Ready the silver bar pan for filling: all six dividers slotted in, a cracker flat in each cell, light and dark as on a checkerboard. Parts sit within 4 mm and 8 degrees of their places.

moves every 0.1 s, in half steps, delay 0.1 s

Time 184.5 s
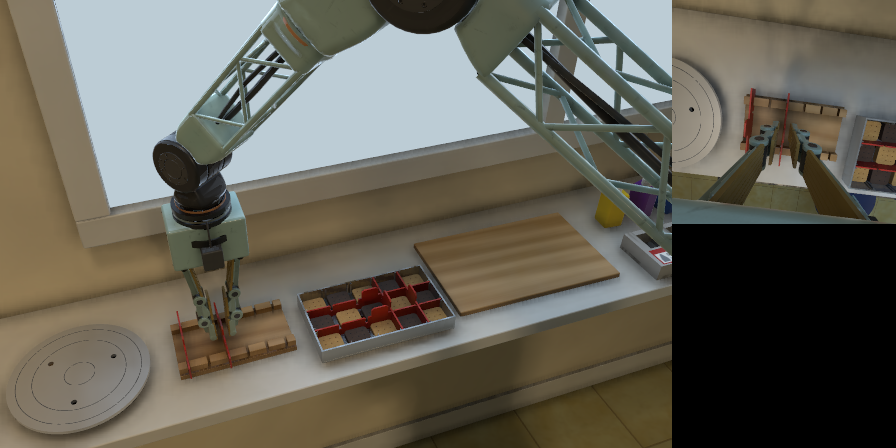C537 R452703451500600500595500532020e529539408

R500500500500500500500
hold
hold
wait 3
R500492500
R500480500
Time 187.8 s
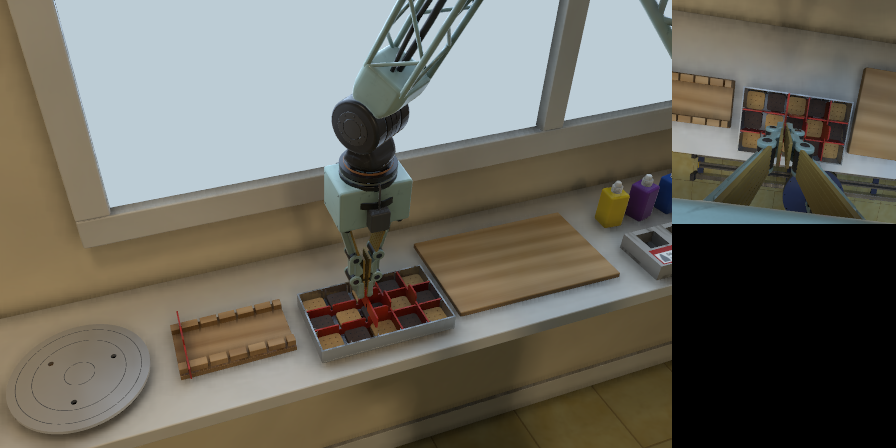C537 R514693464498600506595500532002e565510414

R500520500
R501518498
R500516496
R499512497
R500514500
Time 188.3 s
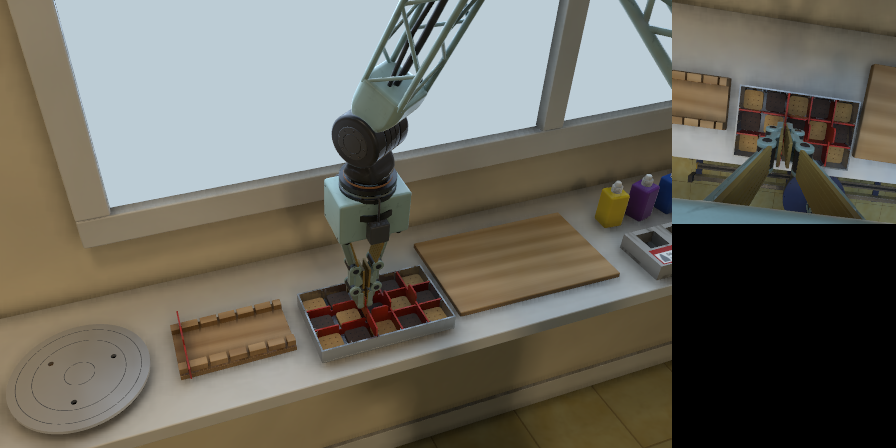C537 R514698464498600506595500533002e562513417

R500518504494500499500
R499520506490500497500
R498520504490500497500
R499520502494500499500
hold
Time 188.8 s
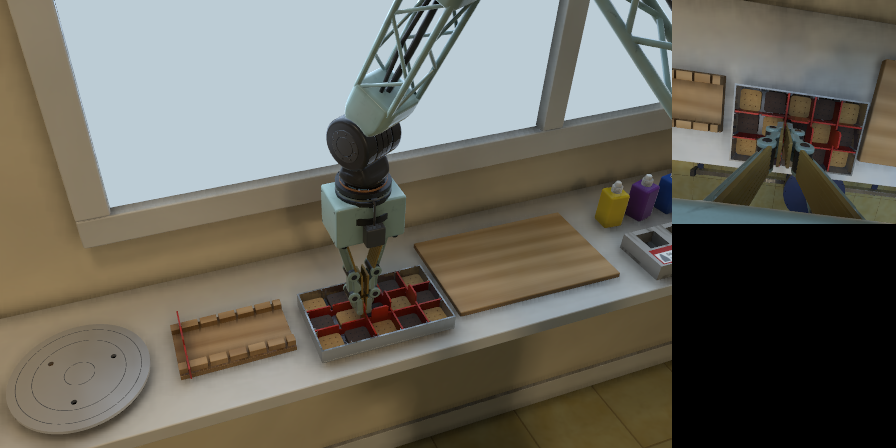C537 R514703465500600500595500532002e560518421

R500504500
hold
hold
R500500500500500500510
R500500500500500500508
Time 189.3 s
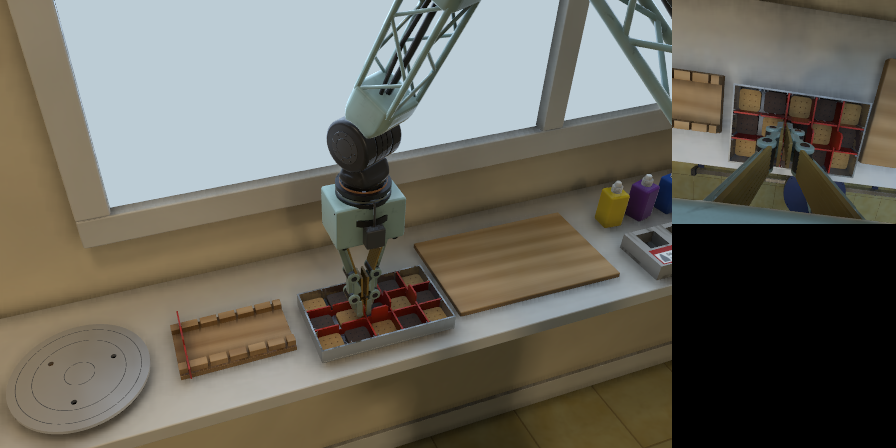C537 R514704465500600500595500532002e559519422

hold
hold
hold
hold
hold
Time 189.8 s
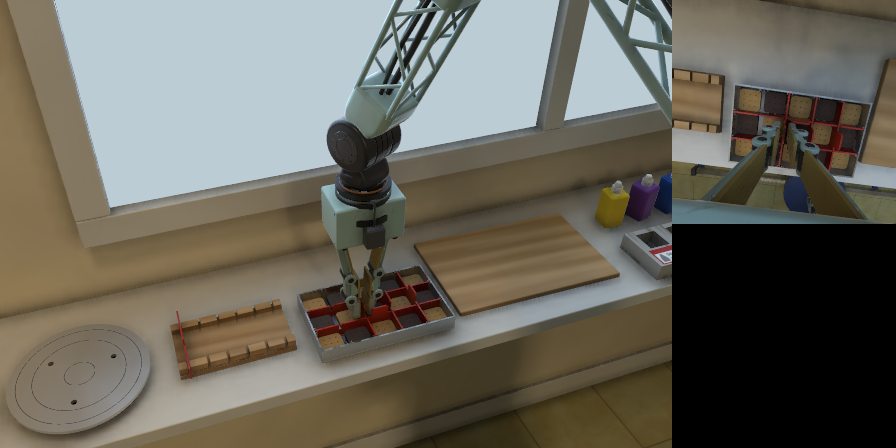C537 R514704465500600500595500533014e559519422

hold
R500486500
R500472500500500500506
R496454498
R486448497
